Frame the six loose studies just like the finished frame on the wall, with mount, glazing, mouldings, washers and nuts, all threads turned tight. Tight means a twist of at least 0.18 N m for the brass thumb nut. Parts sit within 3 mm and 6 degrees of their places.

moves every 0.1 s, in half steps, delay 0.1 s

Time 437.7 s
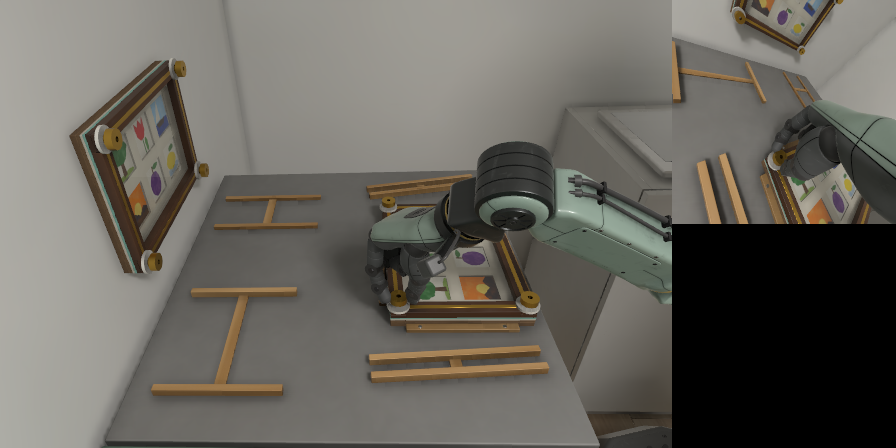C535 R517614373499600503439497579000t505543649i534567650m508554582r486550573e619592355

Rt511506498i494494497
Rt512506498i493494497
Rt513507497i493493496
Rt513509497i494492496
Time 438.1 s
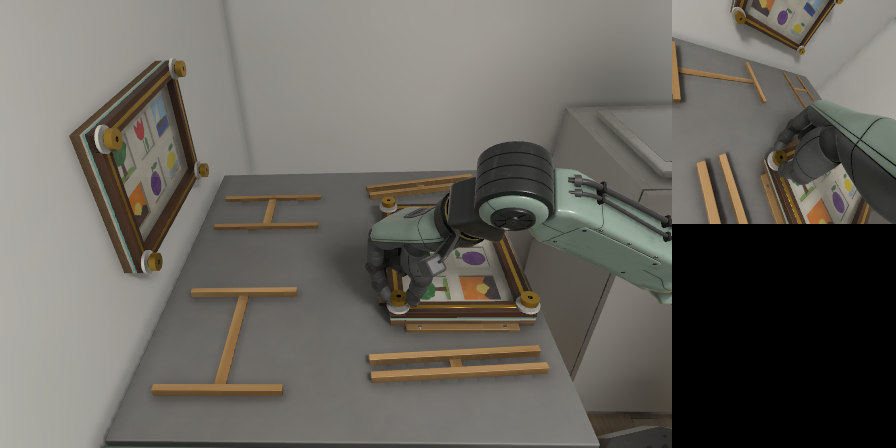C535 R517614373498600503439497579005t508539648i530571650m508554583r486550574e619592355

Rt512511497
Rt510512497i498490497
Rt503499499i498501500
Rt501496499i499504500
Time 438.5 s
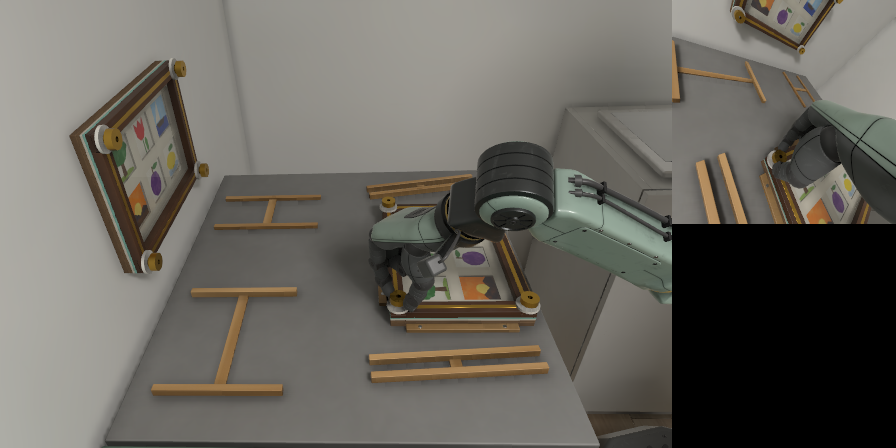C535 R517614374499600503439497579009t519536649i522574650m508554583r486550574e619592355

Rt499496500i500504500
Rt495498500i505502500
Rt489502500i511499500
Rt485506500i514494500
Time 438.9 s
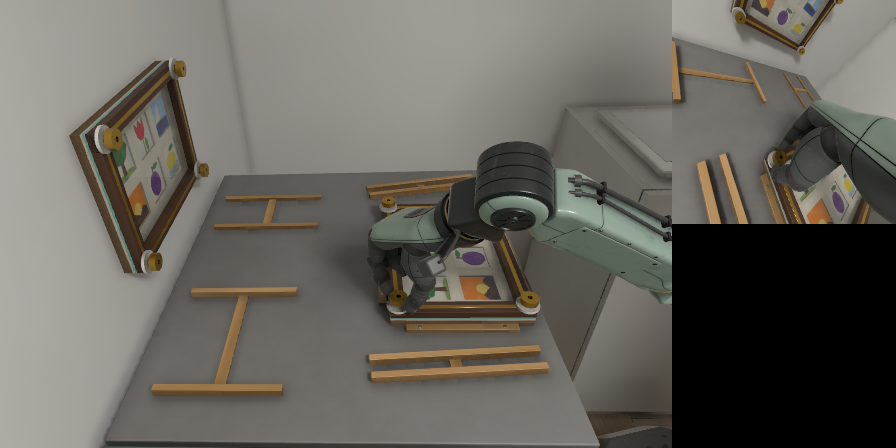C535 R517614373499600503439497579015t519532648i521578650m508554583r486550574e619592355

Rt487508500i512492500
Rt495509500i505492500
Rt504510499i498491498
Rt509511499i493489497
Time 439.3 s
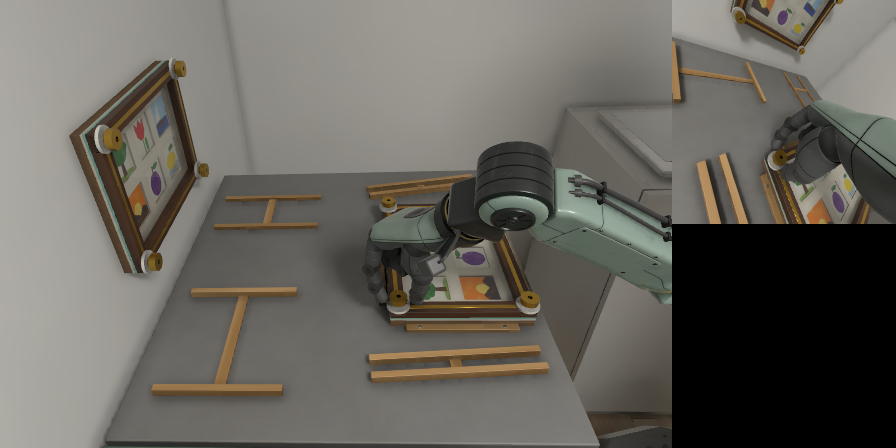C535 R517614373499600503439497579004t502540648i538570650m508554583r486550574e619592355

Rt510506500
Ri495493498
R500500500t510505499i496494497
Rt510506498i495494497
